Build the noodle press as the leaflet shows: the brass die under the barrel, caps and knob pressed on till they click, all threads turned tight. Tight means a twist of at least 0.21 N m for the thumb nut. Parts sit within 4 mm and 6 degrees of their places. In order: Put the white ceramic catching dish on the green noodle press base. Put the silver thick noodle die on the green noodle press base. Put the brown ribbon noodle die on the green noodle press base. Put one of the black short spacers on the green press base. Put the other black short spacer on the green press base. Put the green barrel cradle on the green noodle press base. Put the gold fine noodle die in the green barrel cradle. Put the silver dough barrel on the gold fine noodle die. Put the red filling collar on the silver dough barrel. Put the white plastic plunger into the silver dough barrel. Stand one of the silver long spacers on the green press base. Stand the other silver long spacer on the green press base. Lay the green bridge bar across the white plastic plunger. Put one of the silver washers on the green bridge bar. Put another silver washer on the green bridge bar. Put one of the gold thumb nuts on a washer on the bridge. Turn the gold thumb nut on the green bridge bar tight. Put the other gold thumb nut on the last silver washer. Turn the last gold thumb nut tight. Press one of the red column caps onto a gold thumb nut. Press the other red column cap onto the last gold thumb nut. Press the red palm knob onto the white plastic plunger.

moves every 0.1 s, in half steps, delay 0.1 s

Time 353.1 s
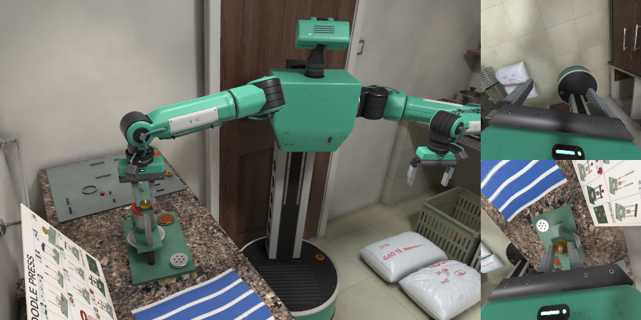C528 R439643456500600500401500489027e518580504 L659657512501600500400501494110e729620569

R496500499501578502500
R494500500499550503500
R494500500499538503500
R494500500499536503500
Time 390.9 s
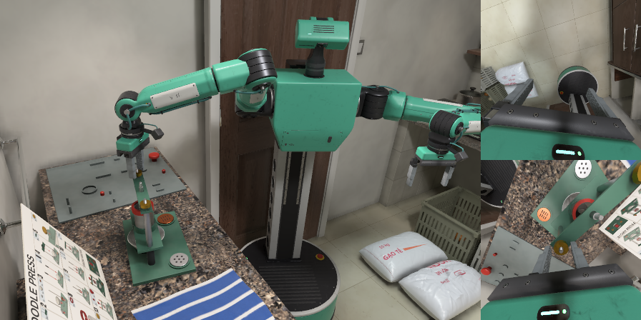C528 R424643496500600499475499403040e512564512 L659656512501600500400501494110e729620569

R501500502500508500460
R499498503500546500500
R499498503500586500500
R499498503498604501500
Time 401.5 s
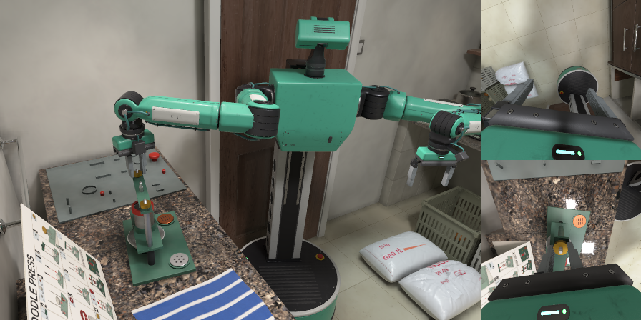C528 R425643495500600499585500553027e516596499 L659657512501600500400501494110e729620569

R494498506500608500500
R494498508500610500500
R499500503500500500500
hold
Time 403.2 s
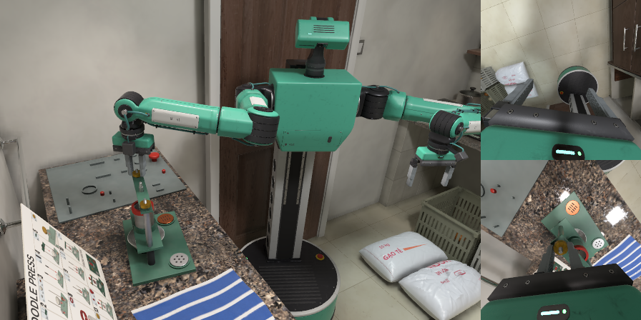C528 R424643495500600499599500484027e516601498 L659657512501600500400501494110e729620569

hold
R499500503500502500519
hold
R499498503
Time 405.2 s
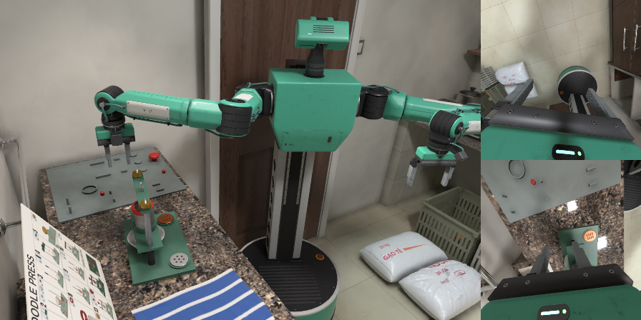C528 R405647514501600499591500541046e496596500 L659656512501600500400501494110e729620569

R459550542500466500500
R459550542501466502500
R461552542501466502500
R461552542500466500500
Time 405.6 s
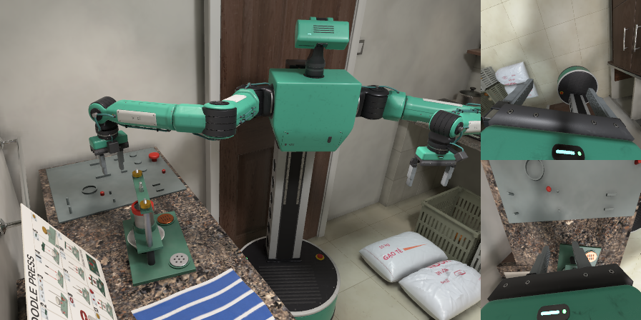C528 R395660524501600500575500566046e484600502 L659656512501600500400501494110e729620569

R459550542500464500500
R460550540501464502500
R461550542501466502500
R461550542501466502500
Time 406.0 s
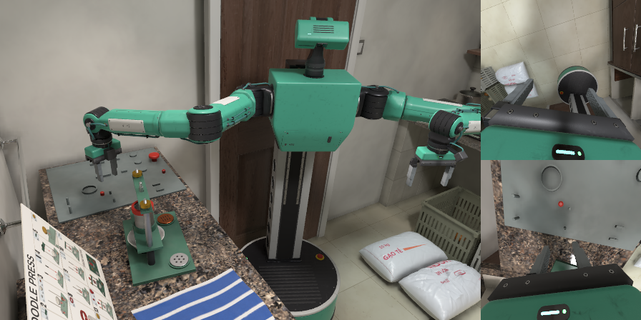C528 R386672532501600500555500584046e473605505 L659656512501600500400501494110e729620569

R461550542500466500500
R462548539500466500500
R467542535498470501500
R472536530499476503500
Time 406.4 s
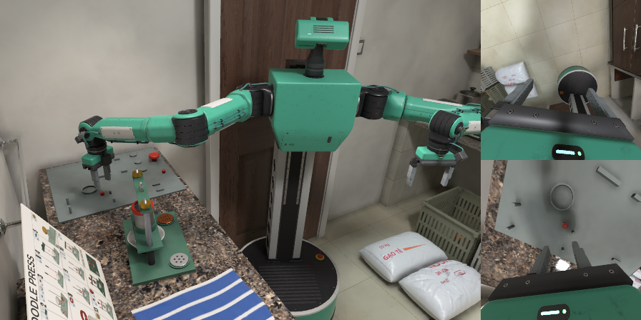C528 R378681539501600500534500594046e464609508 L659656512501600500400501494110e729620569

R479526526501482502500
R486518517500486500500
R495508510
R499500504
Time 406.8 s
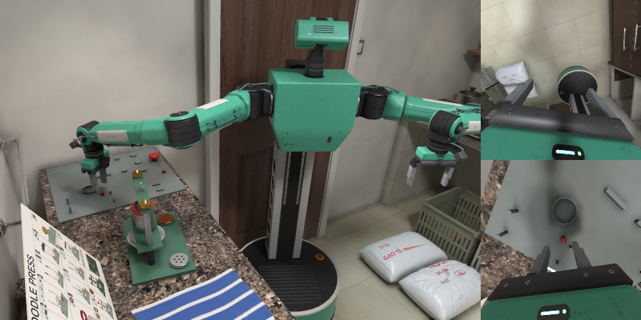C528 R374687544501600500522500598046e458612512 L659656512501600500400501494110e729620569

hold
hold
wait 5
R506508505500498500488
R507522508
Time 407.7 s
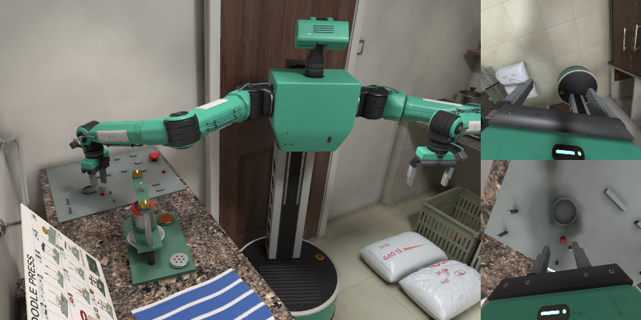C528 R374687544500600500522500598046e458612512 L659656512501600500400501494110e729620569

R505532509
R504536507
R503530503
R501522502
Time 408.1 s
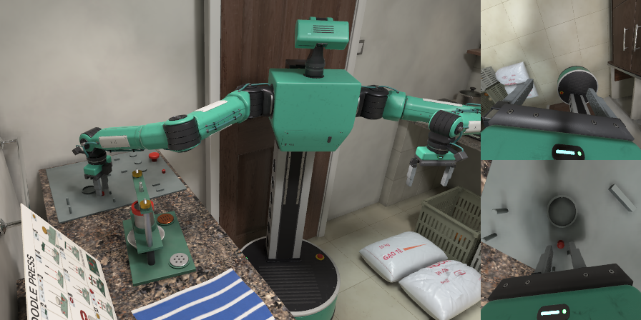C528 R375695545501600500521500598034e457615512 L659656512501600500400501494110e729620569

hold
R501502502
hold
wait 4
R503498501500500500466
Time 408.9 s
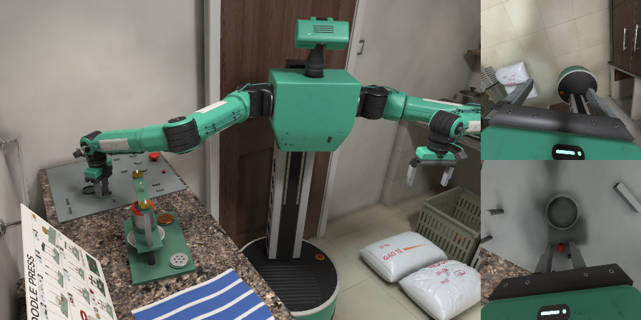C528 R375697545500600500521500598034e457617512 L659656512501600500400501494110e729620569

hold
hold
hold
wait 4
R501478502
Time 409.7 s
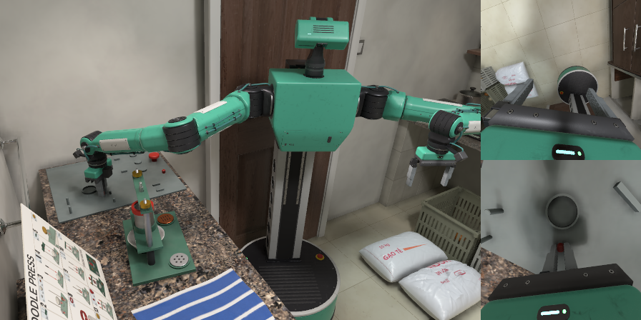C528 R375697545501600500521500598014e457617512 L659656512501600500400501494110e729620569

R501458497
R507446477500498500500
R510442453500494500500
R515442428500488500500
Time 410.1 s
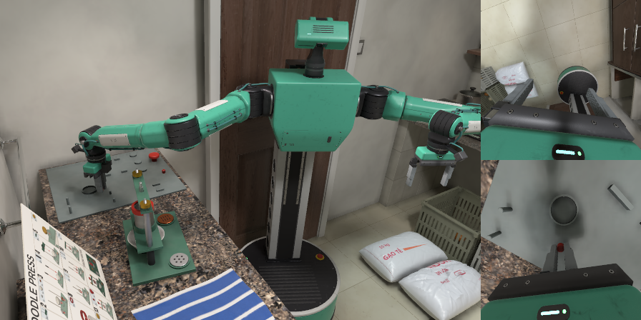C528 R376688541500600500520500598014e461611510 L659656512501600500400501494110e729620569

R517444413500488500500
R519446408500488500500
R522446409498486501500
R525444413498486501500
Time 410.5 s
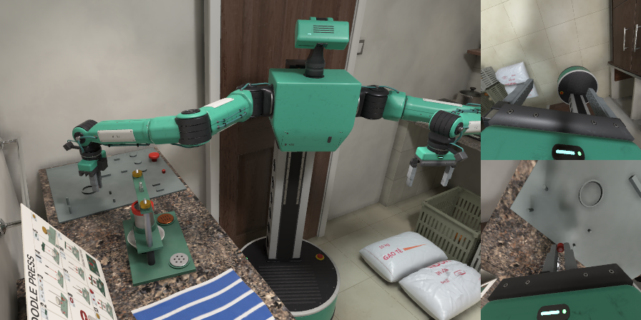C528 R379678525500600501512499599014e468607507 L659657512501600500400501494110e729620569

R530444415500486500500
R534444414499486498500
R539444417499488498500
R544444419498488501500
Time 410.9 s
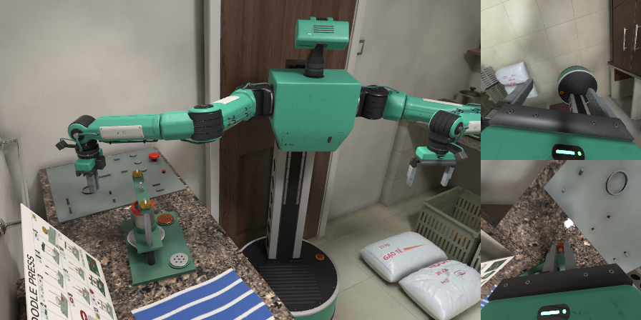C528 R385666505500600500501500600014e477602504 L659656512501600500400501494110e729620569

R551444421498486501500
R556444426500486500500
R559444429500486500500
R563446432499486498500
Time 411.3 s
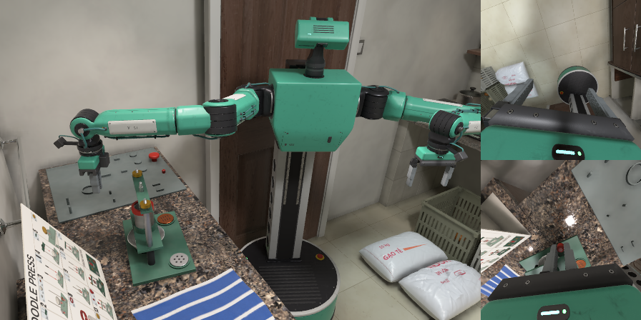C528 R396654488500600500492500600014e488597501 L659656512501600500400501494110e729620569

R566444435499488498500
R567442441500488500500
R571440446500486500500
R575442451499486498500
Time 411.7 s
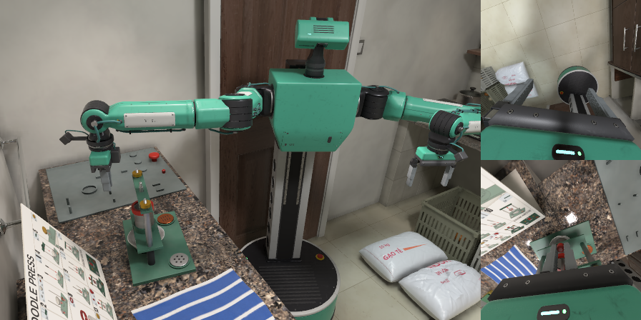C528 R410641473500600500482500598014e499591501 L659656512501600500400501494110e729620569

R578442455499486498500
R583448457500484500500
R584460461500486500500
R571492467499488498500
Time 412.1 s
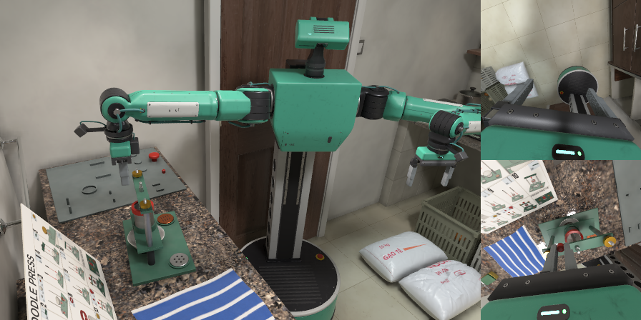C528 R430628461500600500469500595014e515585502 L659656512501600500400501494110e729620569

R554524477499490498500
R527538487
R510536497
R501520502
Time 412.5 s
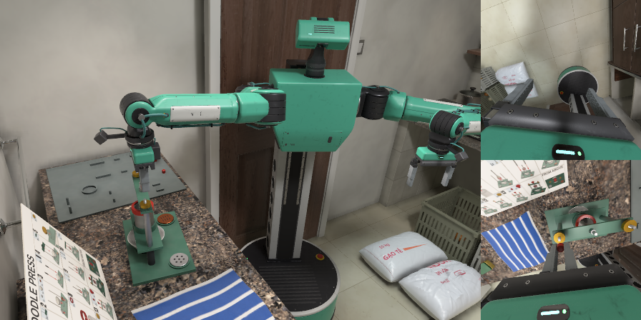C528 R441633457500600500464500593014e521589501 L659657512501600500400501494110e729620569

R499506503
hold
hold
hold
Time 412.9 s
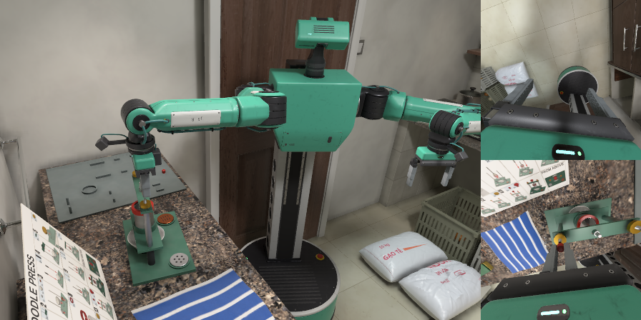C528 R441635457500600500464500593014e521589501 L659656512501600500400501494110e729620569

hold
R497500503
hold
R497498503
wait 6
R499502503
R496506501
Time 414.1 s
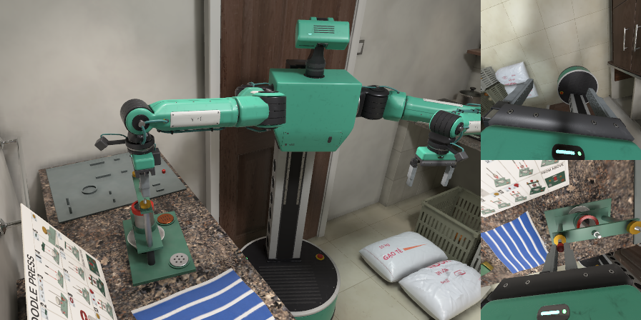C528 R440635457500600500464500593014e521589501 L659657512501600500400501494110e729620569

R496508499
R497508499
R498508501
R499508503
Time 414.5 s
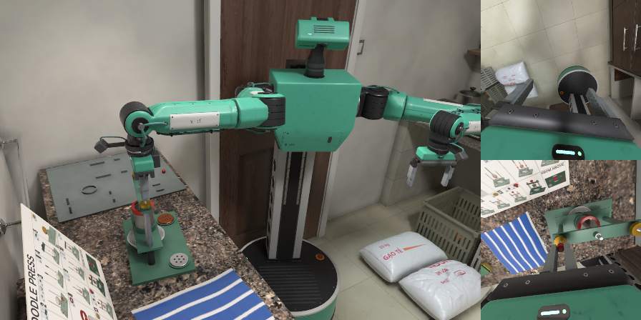C528 R440636456500600500464500593014e520590501 L659657512501600500400501494110e729620569

R499508504
R499508503
R499508503
R497508503
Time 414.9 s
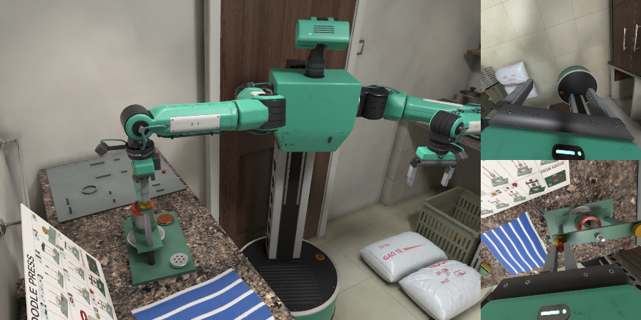C528 R440638456500600500464500593014e521591500 L659657512501600500400501494110e729620569

R499508503
R499510503
R497510503
R497512503
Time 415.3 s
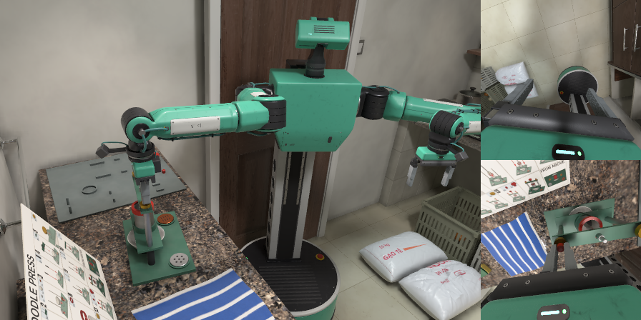C528 R440640456500600500464500593014e521592500 L659657512501600500400501494110e729620569

R497514503
R496500501500500500500
hold
hold
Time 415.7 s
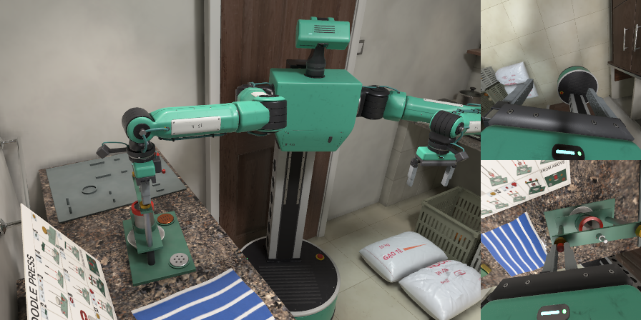C528 R440640456500600499464501593014e521592500 L659657512501600500400501494110e729620569

hold
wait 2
R497498503
R497496503
hold
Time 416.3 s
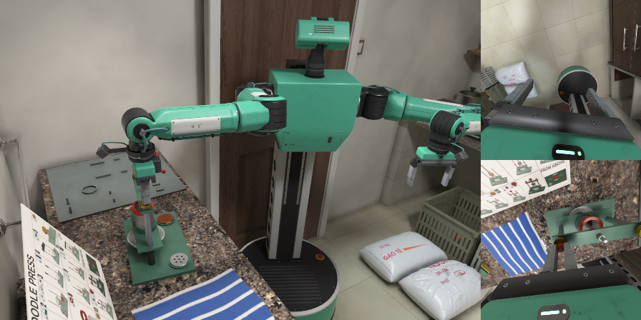C528 R440640456500600499464501593014e521592500 L659657512501600500400501494110e729620569

R497494503
hold
hold
R499498503
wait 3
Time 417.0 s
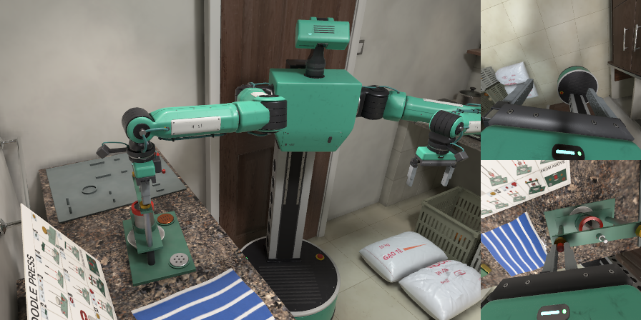C528 R440640456500600499464501593014e522592500 L659656512501600500400501494110e729620569

R499498503500500500520
hold
hold
hold
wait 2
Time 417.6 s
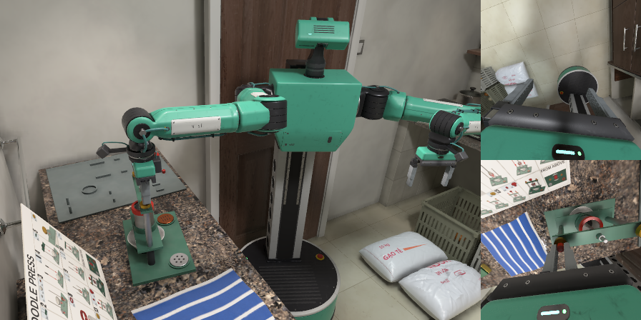C528 R440640456500600499464501593014e522592500 L659657512501600500400501494110e729620569

hold
hold
R497492503
R497472503502500499500
R497450505
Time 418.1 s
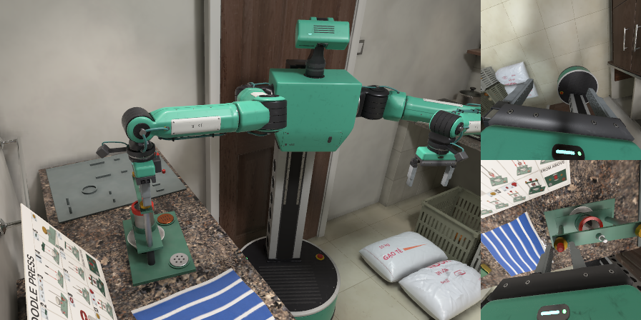C528 R440639456500600499464501593034e521592500 L659657512501600500400501494110e729620569

R495432512
R495430531
R493450563
R490478589
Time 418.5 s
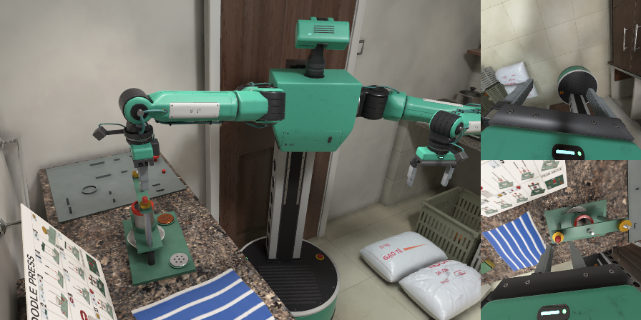C528 R439627459500600500464500593034e520585502 L659657512501600500400501494110e729620569

R489510598
R487534600500502500500
R487544598
R487544598
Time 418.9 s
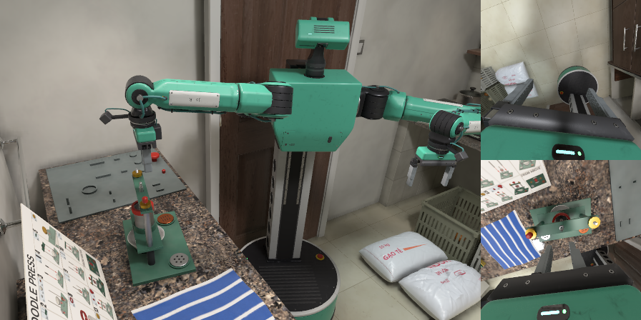C528 R437627479500600499465501594034e526583504 L659657512501600500400501494110e729620569

R487544600502502499500e504506499
R489544600e499504498
R489542598e492508496
R487544598503502501500e488508495
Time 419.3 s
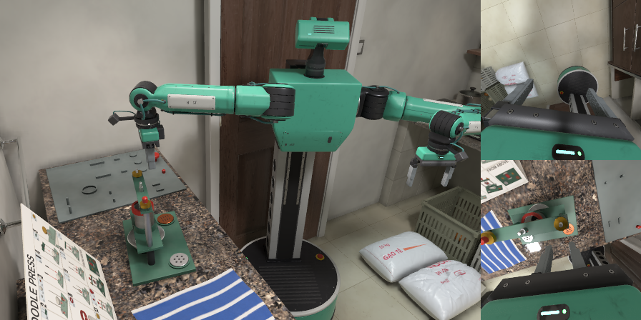C528 R435638503500600499466501594034e526585503 L659656512501600500400501494110e729620569

R487544598e479510494
R489542600e473508494
R489544600500502500500
R487544598
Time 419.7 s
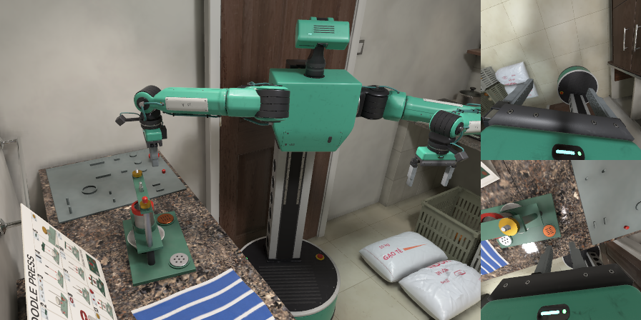C528 R433647521500600500466500594034e522585502 L659657512501600500400501494110e729620569

R487542598
R489542598
R489542598502502499500
R489544598
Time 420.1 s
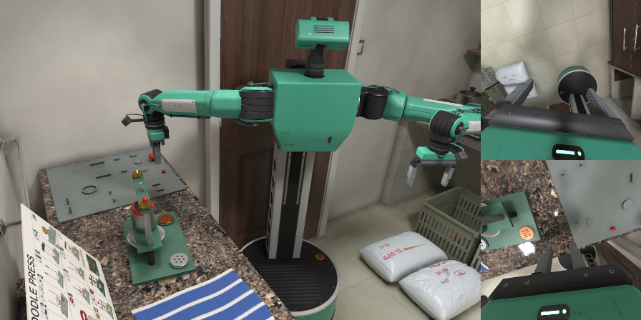C528 R430657542500600499467501594034e510586501 L659657512501600500400501494110e729620569

R489544600
R489542598500502500500
R489542598
R490544595
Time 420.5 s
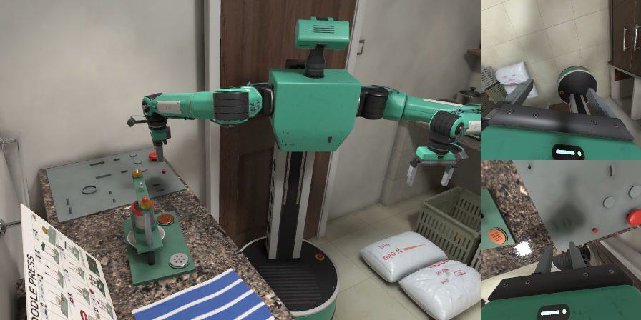C528 R427668566501600499469501595034e486589504 L659657512501600500400501494110e729620569

R491548593
R491550587503502501500
R493550571
R493546552
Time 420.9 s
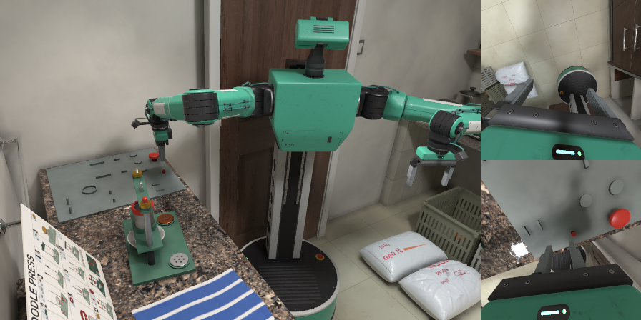C528 R425677583500600500469500595034e470592509 L659656512501600500400501494110e729620569

R497540530
R498528515
hold
R501502504
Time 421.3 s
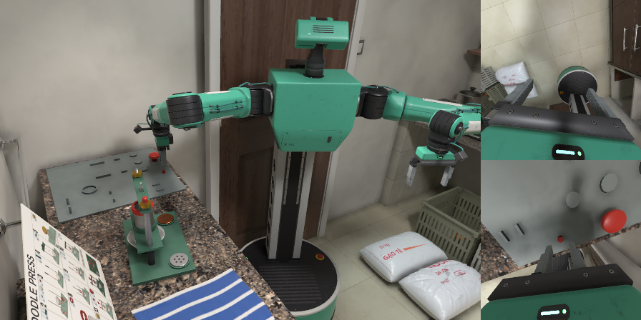C528 R424686590500600500470500595034e460597513 L659656512501600500400501494110e729620569

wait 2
R501498502
hold
R503498501
hold
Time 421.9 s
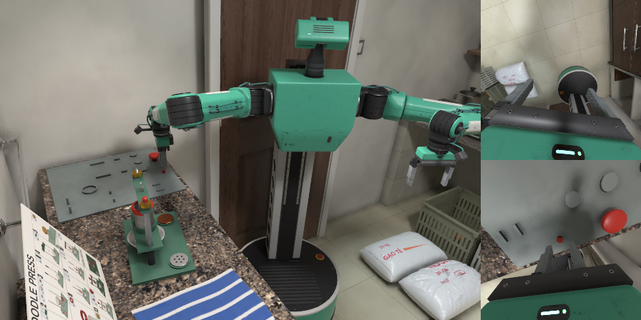C528 R424687590500600500470500595034e460597513 L659656512501600500400501494110e729620569

R501498502
hold
hold
R500512500
R500526500
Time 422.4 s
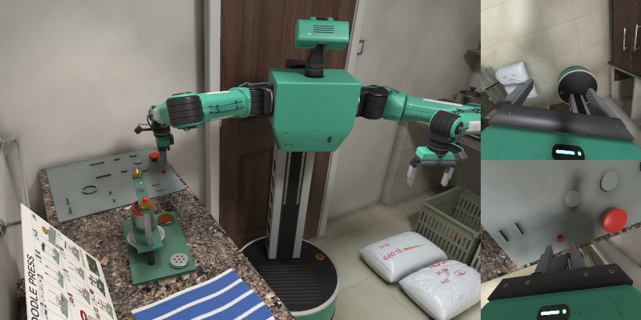C528 R425687590500600500470500595034e460597513 L659656512501600500400501494110e729620569

R498536501e489506505
R498538501e486508509
R500532500e491510505
R501524502e493510504
